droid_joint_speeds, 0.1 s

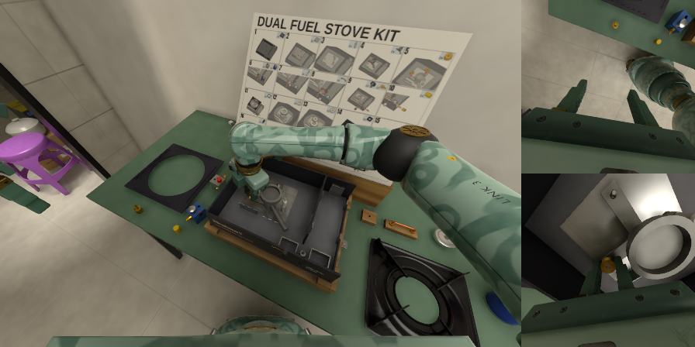R joints 87 5 -95 81 110 -98 159, 471 30 73, 0 0 -100, -80 -61 0, 23. L joints 82 94 -60 124 144 -126 55, 335 434 255, 0 0 -100, -34 -94 0, 70. Torso joints 312. Base. Head 0 50. Camera 154 0 544, 64 0 -77, 0 -100 0

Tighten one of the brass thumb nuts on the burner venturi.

[0.00, 0.00, 0.00, 0.00, 0.00, 0.00, 0.00, 0.85, 0.00, 0.00, 0.00, 0.00, 0.00, 0.00, 0.00, 0.36, 0.000, 0.000, 0.000, 0.00, 0.00, 0.00]
